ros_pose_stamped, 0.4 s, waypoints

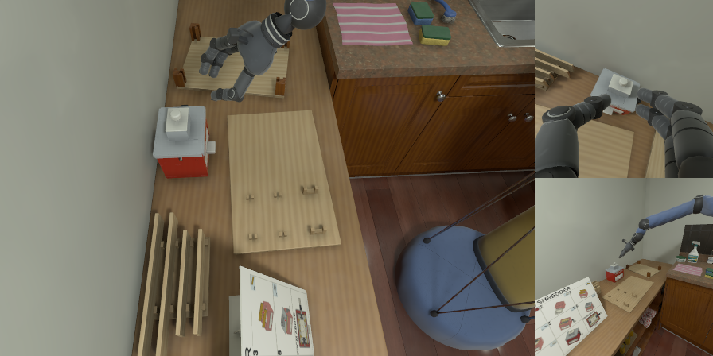R 989 -416 308, 70 -13 -70, 10 -95 28, 42, tips 0 -33 176, 15 31 178, -15 32 178. Base. Camera 983 169 843, -11 -50 -86, -98 18 2
pose: {position: {x: 0.9891, y: -0.4156, z: 0.3084}, orientation: {x: 0.916, y: 0.101, z: 0.370, w: 0.114}}
gripper: {position: 0.0415}
thumb: {thumb_x: 0.0000, thumb_y: -0.0326, thumb_z: 0.1760}
index: {index_x: 0.0152, index_y: 0.0310, index_z: 0.1778}
middle: {middle_x: -0.0152, middle_y: 0.0318, middle_z: 0.1783}
base: {forward: 0.0000, left: 0.0000, turn_left: 0.000}

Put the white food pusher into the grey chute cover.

pose: {position: {x: 0.9866, y: -0.4158, z: 0.3102}, orientation: {x: 0.918, y: 0.102, z: 0.366, w: 0.114}}
gripper: {position: 0.0417}
thumb: {thumb_x: 0.0000, thumb_y: -0.0328, thumb_z: 0.1760}
index: {index_x: 0.0152, index_y: 0.0314, index_z: 0.1779}
middle: {middle_x: -0.0152, middle_y: 0.0317, middle_z: 0.1783}
